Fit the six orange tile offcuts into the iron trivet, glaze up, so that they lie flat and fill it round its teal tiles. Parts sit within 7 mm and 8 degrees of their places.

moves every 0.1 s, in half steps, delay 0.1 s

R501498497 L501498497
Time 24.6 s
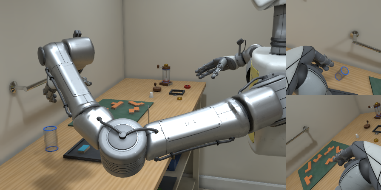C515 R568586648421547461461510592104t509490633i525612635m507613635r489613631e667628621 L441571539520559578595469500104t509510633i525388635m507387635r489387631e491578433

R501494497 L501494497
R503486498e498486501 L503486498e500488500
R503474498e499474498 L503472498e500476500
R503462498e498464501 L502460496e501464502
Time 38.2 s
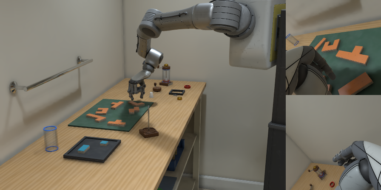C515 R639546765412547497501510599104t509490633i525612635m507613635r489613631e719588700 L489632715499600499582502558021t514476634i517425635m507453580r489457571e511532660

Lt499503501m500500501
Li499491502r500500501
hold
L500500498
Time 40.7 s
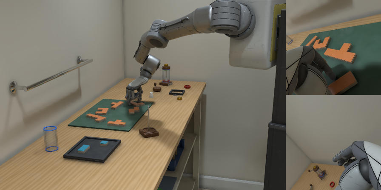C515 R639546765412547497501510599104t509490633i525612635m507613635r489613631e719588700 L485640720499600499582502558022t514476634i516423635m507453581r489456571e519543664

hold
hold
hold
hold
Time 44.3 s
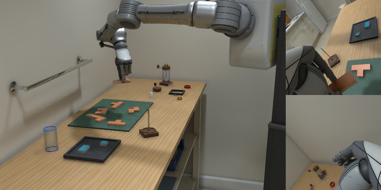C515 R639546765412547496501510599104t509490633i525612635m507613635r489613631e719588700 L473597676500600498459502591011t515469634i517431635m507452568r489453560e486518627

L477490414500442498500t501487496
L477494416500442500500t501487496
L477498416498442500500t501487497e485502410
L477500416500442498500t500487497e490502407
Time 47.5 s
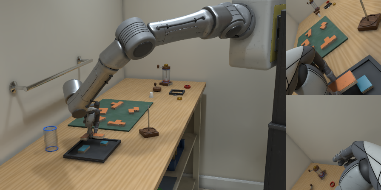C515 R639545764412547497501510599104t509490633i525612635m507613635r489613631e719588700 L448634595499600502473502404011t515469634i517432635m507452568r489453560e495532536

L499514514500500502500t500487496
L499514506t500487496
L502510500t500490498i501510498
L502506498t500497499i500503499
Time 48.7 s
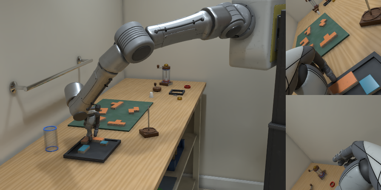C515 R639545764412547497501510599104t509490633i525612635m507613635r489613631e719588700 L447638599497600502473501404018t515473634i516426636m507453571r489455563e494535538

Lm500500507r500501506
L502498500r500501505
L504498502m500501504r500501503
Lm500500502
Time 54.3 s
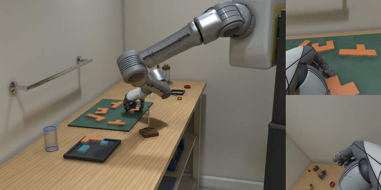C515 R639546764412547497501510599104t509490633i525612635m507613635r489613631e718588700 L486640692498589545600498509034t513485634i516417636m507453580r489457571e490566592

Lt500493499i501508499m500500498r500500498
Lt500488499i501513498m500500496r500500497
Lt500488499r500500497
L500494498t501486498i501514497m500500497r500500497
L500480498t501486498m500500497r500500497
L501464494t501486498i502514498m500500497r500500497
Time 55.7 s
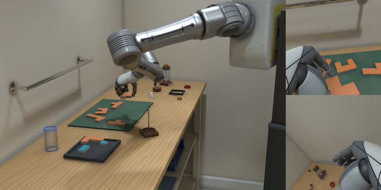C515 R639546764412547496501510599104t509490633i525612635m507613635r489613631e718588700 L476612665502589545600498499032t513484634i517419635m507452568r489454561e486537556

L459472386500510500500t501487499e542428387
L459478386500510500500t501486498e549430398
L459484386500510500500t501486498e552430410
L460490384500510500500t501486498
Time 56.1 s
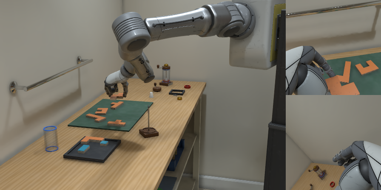C515 R639545764412547497501510599104t509490633i525612635m507613635r489613631e718588700 L467607640506589544600498491033t513484634i517419635m507452568r489454560e496522534

L460496384500510500500t501486498
L460500384500510500500t501486498
L457506386502510500500t501486498
L459512392502510500500t501486498
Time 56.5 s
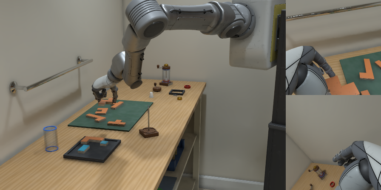C515 R639545764412547497501510599104t509490633i525612635m507613635r489613631e718588700 L457606615509589544599498484032t513484634i517419635m507452568r489454560e508512520

L471516413500508500500t501486498
L481516436500506500500t501486498
L482516446500506500500t501486498
L482518448t501486498
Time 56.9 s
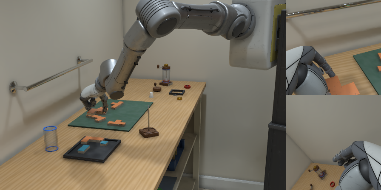C515 R639545764412547497501510599104t509490633i525612635m507613635r489613631e718588700 L452610598511589544598498478032t513484634i517419635m507452568r489454560e513513516

L481538442500506498500t501486498
L477564436500508500500
L484578452
L496578482
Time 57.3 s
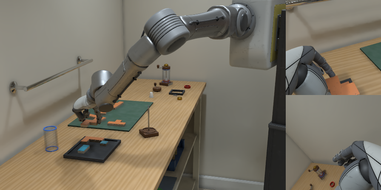C515 R639545764412547496501510599104t509490633i525612635m507613635r489613631e718588700 L446621584514589543596497473032t513484634i517419635m507452568r489454560e520532509

L502560500
L504536504
L502514502
L502502502
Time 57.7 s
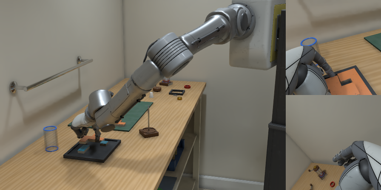C515 R639545764412547497501510599104t509490633i525612635m507613635r489613631e718588700 L446633583514589543596498473032t513484634i517419635m507452568r489454560e521542510

hold
hold
hold
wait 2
L504496502
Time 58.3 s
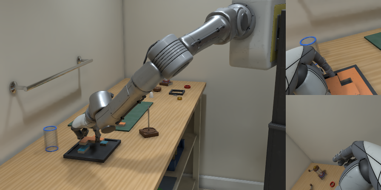C515 R639545764412547497501510599104t509490633i525612635m507613635r489613631e718588700 L446633583514589543596498473032t513484634i517419635m507452568r489454560e521542510

hold
hold
L498498504
L490498505498500498500
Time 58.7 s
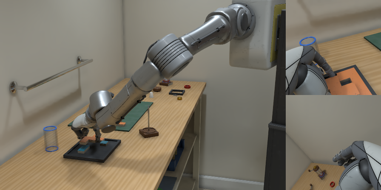C515 R639545764412547497501510599104t509490633i525612635m507613635r489613631e718588700 L446633584514589543596498473032t513484634i517419635m507452568r489454560e520541511

L481500506496500496500
L475502508
L481508508496500498500
L490514505
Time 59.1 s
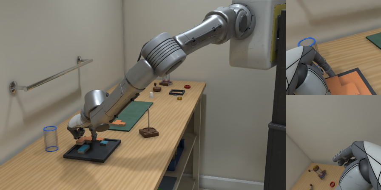C515 R639545764412547497501510599104t509490633i525612635m507613635r489613631e718588700 L442634585516590541596495473032t513484634i517419635m507452568r489454560e516541514

L496512502
L500510500t501490499i500510499
L502504500t500496500i500503500
L502500500t500501500i501500500
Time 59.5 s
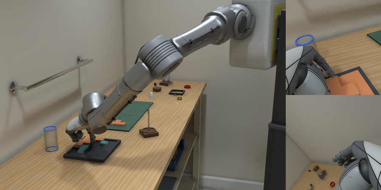C515 R639545764412547497501510599104t509490633i525612635m507613635r489613631e718588700 L441638586517590540596494473033t513484634i516418636m507452568r489454560e514543516

Li501500500
L502496498t500501500i500499500
Lt500501500i500498500m500500501r500501501
Lt499504500i499494500m500501506r500502505
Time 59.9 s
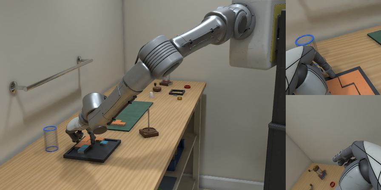C515 R639545764412547497501510599104t509490633i525612635m507613635r489613631e718588700 L441637586516590540596494473035t513485634i517417636m507452568r489454560e514543516

Li499494500r500502508
Lt500502500m500500507r500501508
L502496502i500498500m500500506r500501505
L503484506m500500505r500500503
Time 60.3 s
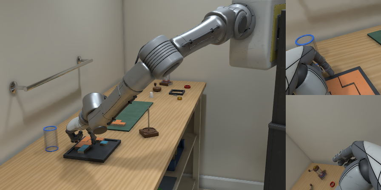C515 R639545764412547497501510599104t509490633i525612635m507613635r489613631e718588700 L441637586516590540596494473041t512488634i516411636m507452577r489456569e514543516

L505472514t500498500i500501500m500500503r500500502
L506464543502498500500t501495500i500505500
L508460575504494500500t501492500i500508500
L508464597506494499500t501491500i500510500
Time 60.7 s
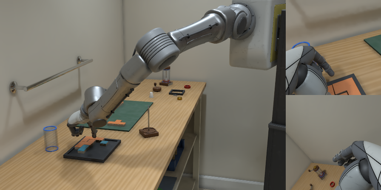C515 R639545764412547497502510599104t509490633i525612635m507613635r489613631e718588700 L442631595515589542597495475034t513484634i516415636m507453580r489456571e509535519

L509474607506494499500t501492500i500505500e452472548
L513482611506492499500t499503500i500502500
L515490610504492500500t500498500i501508499m500500499r500500499
L513492613506494501500t500501500i500502500m500500501r500501500
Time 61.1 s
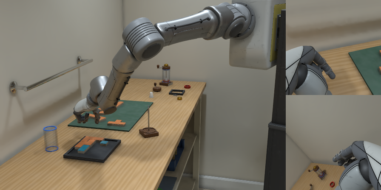C515 R639546764412547497502510599104t509490633i525612635m507613635r489613631e718588700 L443627616514587547598495480027t514480634i516421636m507453580r489456571e502531527

L513496613508492501500t501496500r500500501
L513498613508492501500r500500501e465528563
L513500613506492501500e464530573
L511504613506492501500e470540576
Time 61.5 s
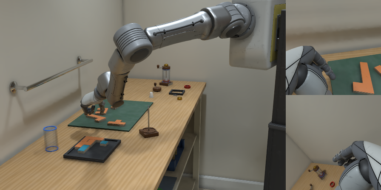C515 R639545764412547497502510599104t509490633i525612635m507613635r489613631e718588700 L445626645511584552599496486023t514477634i516423636m507453580r489457572e491538545

L511508613508494503500e475546578
L513510611508494503500
L513514607506492501500
L510516593506492501500
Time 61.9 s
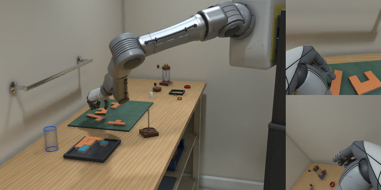C515 R639546764412547497502510599104t509490633i525612635m507613635r489613631e718588700 L447628667508582557599497490023t514476634i516423636m507453580r489457572e487545558

L508518575506494502500e497540564
L506516549504496502500e500530546
L504508528
L503502510502498500500
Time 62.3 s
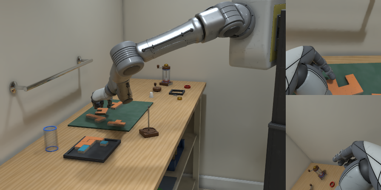C515 R639546765412547497501510599104t509490633i525612635m507613635r489613631e718588700 L449632683506580559600498494023t514476634i516423636m507453580r489457572e486555573

hold
hold
hold
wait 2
L500500498
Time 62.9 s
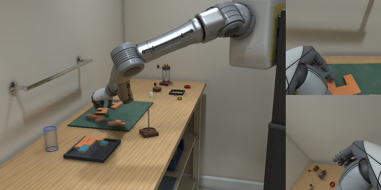C515 R639546764412547497501510599104t509490633i525612635m507613635r489613631e718588700 L449633683505580560600498494023t514476634i516423636m507453580r489457572e487555573

L500500496
L500500496
hold
hold
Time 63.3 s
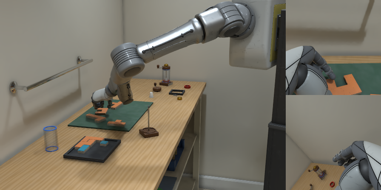C515 R639546764412547497501510599104t509490633i525612635m507613635r489613631e718588700 L448633683505580560600498494023t514476634i516423636m507453580r489457572e487556573

hold
L501500506
L503504516
L502510524
L502516524
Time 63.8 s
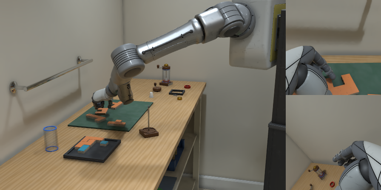C515 R639546764412547497502510599104t509490633i525612635m507613635r489613631e718588700 L448634686506580560600497494023t514476634i516423636m507453580r489457572e487557576

L502522518
L501524506t500498500i500503500e513534509
L502518500t501495500i500506500e514530503
L500510498i500506500e508516503
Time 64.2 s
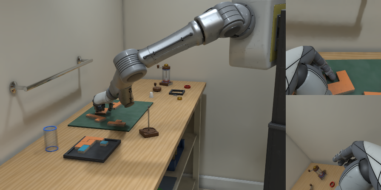C515 R639546764412547496501510599104t509490633i525612635m507613635r489613631e718588700 L449639689506580560600497494019t514474634i516425636m507453580r489457572e489563579

L500504498t501495500i500506500e502506504
Lt500496500i500506500e500502502
Lt501496500i501507500
Lt500499500i500504499
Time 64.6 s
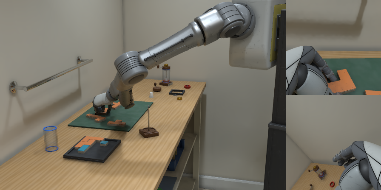C515 R639546764412547497501510599104t509490633i525612635m507613635r489613631e718588700 L449640689505580560600498494013t515470634i516431636m507453580r489457572e489564579

Lt500493498i501508497m500500498r500500498
Lt501488497i502512496m500500496r500500497
Lt501486496i502513496r500500497
Lt501486496i502513496m500500497r500500497
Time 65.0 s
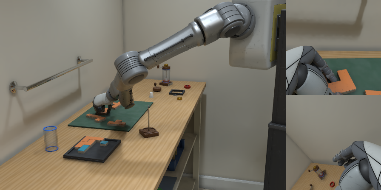C515 R639546764412547497501510599104t509490633i525612635m507613635r489613631e718588700 L449640689505580560600497494011t515470634i517433636m507452577r489457569e489564579

L502496498t501486496m500500497r500500497
L502492498t501486497m500500497r500500497
L500482496t501487497m500500497r500500497
L501470490t501487497m500500497r500499497
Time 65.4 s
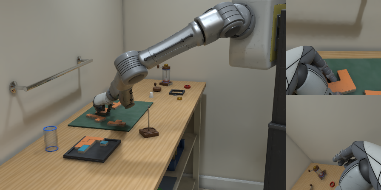C515 R639546764412547497501510599104t509490633i525612635m507613635r489613631e718588700 L449639689505580560600497494011t515469634i517432636m507452574r489457565e489563578

L509462461500502500500t501486496m500500497r500499497
L516460425498504500500t501486496m500500497r500499497
L520466401500506500500t501486496m500500497r500499498
L521474389500506500500t501487497m500499497e515460399
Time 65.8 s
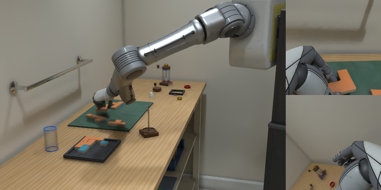C515 R639546765412547496501510599104t509490633i525612635m507613635r489613631e718588700 L451631678506580559600498493011t515469634i517432636m507452570r489455562e488558569

L524484386500506500500t501487497r500498499e523460398
L524488386500508500500t501487497e528462404
L526492386502508498500t501486496e540470401
L526496384502508498500t501486496e553480400
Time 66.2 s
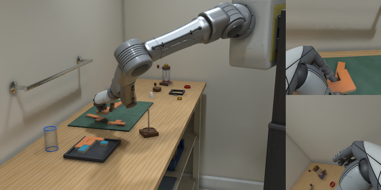C515 R639545764412547497501510599104t509490633i525612635m507613635r489613631e718588700 L456628653508580559599498488012t515469634i517432636m507451568r489453560e493549547

L526498384500508498500t501486496e558482405
L524498386500508500500t501487496e564486411
L523500388500508500500t501487496e573494414
L524504386500508500500t501487497e583502417
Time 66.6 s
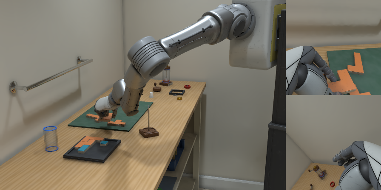C515 R639545764412547496501510599104t509490633i525612635m507613635r489613631e718588700 L462628625513580558598498482012t515469634i517432636m507451568r489453560e510545521

L524506386502506500500t501487497e587504423
L523508388502506500500t501486497e590510431
L525512388500506498500t501486496
L523514390500506500500t501486496
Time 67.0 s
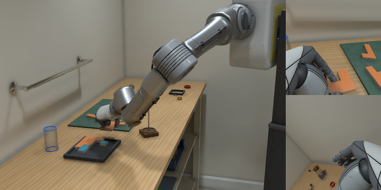C515 R639545764412547497501510599104t509490633i525612635m507613635r489613631e718588700 L467630600516580557597497477012t515469634i517432636m507451568r489453560e529545506

L520514405502506500500t501487496
L516516423t501487497
L510514447500502500500t501487497
L506510470500502500500t501486496
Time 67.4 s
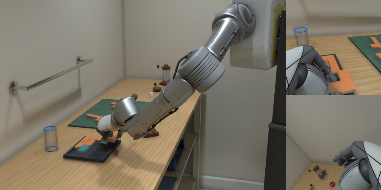C515 R639545764412547497501510599104t509490633i525612635m507613635r489613631e718588700 L471633583517580557596498474012t515470634i517432636m507451568r489453560e543550499

L503504488t501486496
Lt501486496
Lt501487497
hold
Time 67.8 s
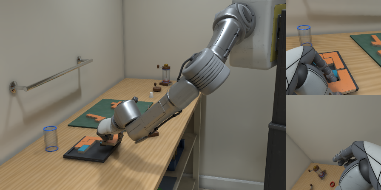C515 R639545764412547497501510599104t509490633i525612635m507613635r489613631e718588700 L471633581518580557596498473012t515469634i517432636m507451568r489453560e545550499

Lt501487496
Lt501486496
L502498502
L502498504t501487496
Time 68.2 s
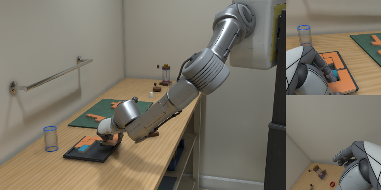C515 R639545764412547497501510599104t509490633i525612635m507613635r489613631e718588700 L471633581518580557596498473012t515469634i517432636m507451568r489453560e544550499

Lt501487497
Lt501486496
L500498500t501486496
Lt502486496
L498498502t501486497
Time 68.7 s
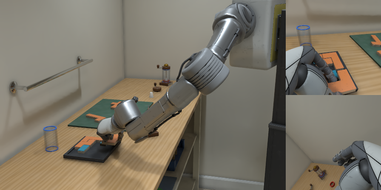C515 R639545764412547497501510599104t509490633i525612635m507613635r489613631e718588700 L471633582518580557596498473012t515469634i517432636m507451568r489453560e544550499

L496500506t501487497
L489500509498500500500
L483500511t502486496
L483504513498498500500
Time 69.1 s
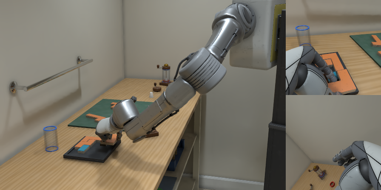C515 R639545764412547497501510599104t509490633i525612635m507613635r489613631e718588700 L468634583518580557596497473012t515469634i517432636m507451568r489453560e541550500

L485506513
L489506509t501487496
L496508504t501487497
L500506500500500500500t501493499i501507499
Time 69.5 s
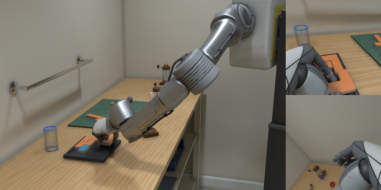C515 R639545764412547497501510599104t509490633i525612635m507613635r489613631e718588700 L466636585518581557597497474012t515469634i517432636m507451568r489453560e538552502

L502502500t500499500i500499500
Lt500501500
hold
L502496500t500501500i500500499
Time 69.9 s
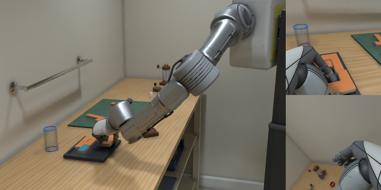C515 R639545764412547497501510599104t509490633i525612635m507613635r489613631e718588700 L466636585518580557597497474013t515470634i517431636m507451568r489453560e538552502

Lt500504500i500495500m500501505r500502504
Lt499505500i499493500m500501504r500503507
Lt500503500i500495500m499501508r500503507
Lm499501508r500501506
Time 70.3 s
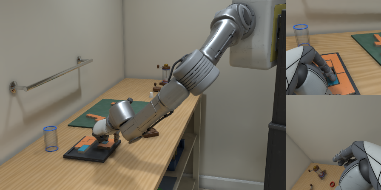C515 R639545764412547497501510599104t509490633i525612635m507613635r489613631e718588700 L466636585518581557597497474020t514475634i516425635m507452573r489456567e538552502

L500492502m500500502r500500504
L499480506m500500502
L496468526496492500500t500501500i500499500m500500502
L491458559490478503500
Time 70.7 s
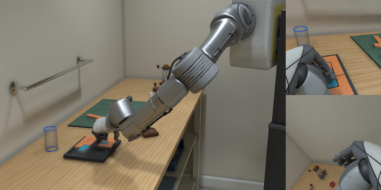C515 R639545764412547497501510599104t509490633i525612635m507613635r489613631e718588700 L465632588517581556597496476020t514475634i517424635m507453578r489456571e535547502

L485458583484466505500m500500502e408422538
L482466593480458504500e407456554
L482478595476454502500e416512567
L484486601472454500500
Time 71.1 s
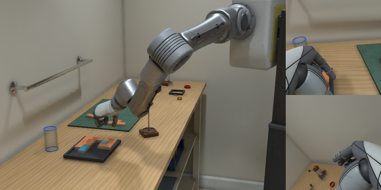C515 R639546764412547497502510599104t509490633i525612635m507613635r489613631e718588701 L460626607498588547600498507021t514475634i517423635m507453580r489456571e516539514

L485492607472454496500
L482496613472452494500
L480500617472452494500
L480504619475452492500e434578685
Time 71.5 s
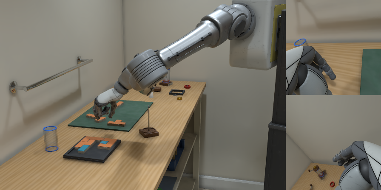C515 R639545764412547497502510599104t509490633i525612635m507613635r489613631e718588701 L455625629489596526591499542021t514475634i517423635m507453580r489456571e501561541

L478508619475452490500e445552694
L476512616477452488500e465542698
L481518607481456486500e486534688
L484522589483462487500e500520665
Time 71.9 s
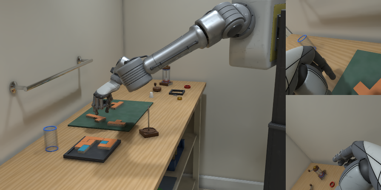C515 R639546765412547497502510599104t509490633i525612635m507613635r489613631e718588700 L450629652493600506570501571021t514475634i517423635m507453580r489456571e492570582

L488522569489468489500
L492518544495478494500
L496512522496490496500
L499504506498496498500
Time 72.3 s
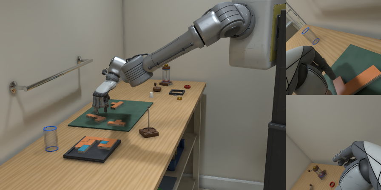C515 R639546765412547497502510599104t509490633i525612635m507613635r489613631e718588700 L448632663499600498558502582021t514475634i517423635m507453580r489456571e494572601

L500500500
hold
hold
hold
hold
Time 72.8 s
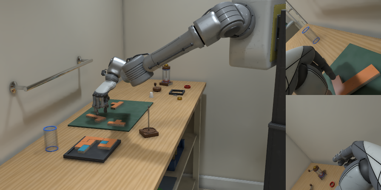C515 R639546765412547497501510599104t509490633i525612635m507613635r489613631e718588700 L448633663499600498557502582021t514475634i517423635m507453580r489456571e494572604

L501498494
hold
hold
hold
L494500501
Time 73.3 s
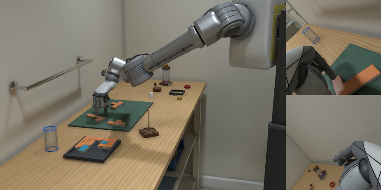C515 R639546764412547497501510599104t509490633i525612635m507613635r489613631e718588700 L448633663499600498557502582021t514475634i517423635m507453580r489456571e494572603

L487504507
L481510512
L479518514
L485524509
